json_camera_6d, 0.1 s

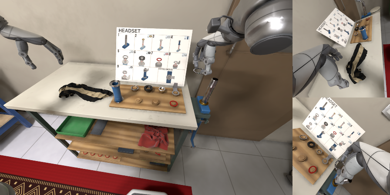R 202 -106 422, 0 74 67, -9 -67 74, 21, tips 15 24 122, 18 73 124, 7 49 68, -11 47 61. L -435 -148 482, 0 74 67, -82 38 -42, 81, tips 11 -2 134, 25 -100 136, 7 -100 135, -11 -100 131. Base. Head 5 42. Camera 390, 0 -74 -67
{"right": {"position": [0.202, -0.106, 0.422], "rotation": [-0.996, 0.057, -0.066, -0.087, -0.671, 0.736], "gripper": 0.021, "thumb": [0.015, 0.024, 0.122], "index": [0.018, 0.073, 0.124], "middle": [0.007, 0.049, 0.068], "ring": [-0.011, 0.047, 0.061]}, "left": {"position": [-0.435, -0.148, 0.482], "rotation": [0.570, 0.553, -0.607, -0.821, 0.382, -0.423], "gripper": 0.081, "thumb": [0.011, -0.002, 0.134], "index": [0.025, -0.100, 0.136], "middle": [0.007, -0.100, 0.135], "ring": [-0.011, -0.100, 0.131]}, "base": [0.000, 0.000, 0.000], "head": [0.088, 0.732]}

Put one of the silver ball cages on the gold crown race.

{"right": {"position": [0.255, -0.112, 0.419], "rotation": [-0.996, 0.058, -0.062, -0.085, -0.669, 0.738], "gripper": 0.005, "thumb": [0.016, 0.034, 0.120], "index": [0.020, 0.063, 0.120], "middle": [0.007, 0.048, 0.069], "ring": [-0.011, 0.047, 0.060]}, "left": {"position": [-0.434, -0.149, 0.482], "rotation": [0.570, 0.554, -0.607, -0.821, 0.381, -0.424], "gripper": 0.081, "thumb": [0.011, -0.001, 0.134], "index": [0.025, -0.100, 0.135], "middle": [0.007, -0.100, 0.135], "ring": [-0.011, -0.100, 0.131]}, "base": [0.000, 0.000, 0.000], "head": [0.089, 0.731]}
